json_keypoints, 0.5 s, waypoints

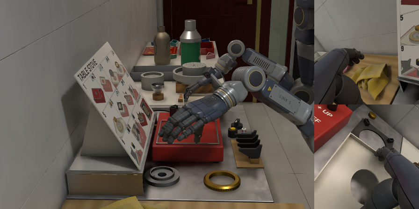R 437 -279 51, -2 8 -100, 100 5 -1, 96, tips 16 -25 116, 21 132 105, 3 132 109, -13 133 103, -33 115 95. L 526 314 165, 48 11 -87, -59 -69 -42, 96, tips 15 22 117, 21 -115 119, 4 -114 121, -13 -114 117, -28 -108 100. Base. Camera 492 1286 605, 9 -94 -34, -100 -8 -3
{"right": {"points": [438.7, -287.8, 170.8, 378.8, -281.4, 51.9, 494.7, -275.9, 50.4], "thumb": [15.6, -25.1, 115.7], "index": [21.1, 132.3, 105.0], "middle": [3.3, 132.0, 108.7], "ring": [-12.9, 133.1, 102.6], "little": [-33.1, 114.7, 94.6]}, "left": {"points": [468.0, 300.4, 269.4, 491.4, 273.8, 140.9, 560.0, 353.9, 189.2], "thumb": [15.3, 22.4, 117.5], "index": [21.0, -114.6, 119.4], "middle": [3.9, -113.9, 121.2], "ring": [-12.6, -114.5, 117.2], "little": [-27.5, -107.9, 99.8]}, "base": [0.0, 0.0, 0.000]}

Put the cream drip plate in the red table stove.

{"right": {"points": [452.0, -207.0, 230.8, 392.4, -200.2, 111.8, 508.3, -194.4, 110.6], "thumb": [17.6, -38.5, 106.4], "index": [21.2, 133.8, 103.8], "middle": [1.4, 143.5, 101.0], "ring": [-12.9, 136.1, 100.6], "little": [-33.0, 115.2, 94.1]}, "left": {"points": [467.9, 301.4, 268.3, 491.2, 274.8, 139.8, 559.9, 354.9, 188.1], "thumb": [15.3, 20.6, 118.5], "index": [21.0, -111.5, 121.3], "middle": [3.9, -111.8, 123.0], "ring": [-12.6, -112.8, 118.6], "little": [-27.8, -109.6, 98.6]}, "base": [0.2, 0.0, 0.000]}
